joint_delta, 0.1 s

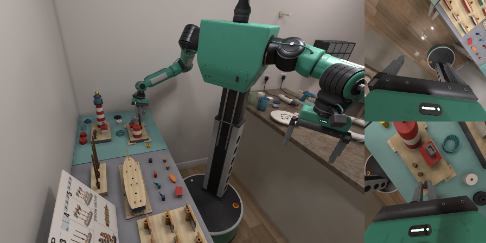R joints -53 28 36 105 66 -60 -63, 177 -562 94, 30 18 -94, 52 -85 1, 13. L joints 45 77 -37 122 87 -102 40, 443 420 451, 0 0 -100, 0 -100 0, 110. Torso joints 904. Base. Camera 1039 357 782, -73 -47 -50, -57 82 7

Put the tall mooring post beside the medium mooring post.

R503500497493500503495496 B500500500
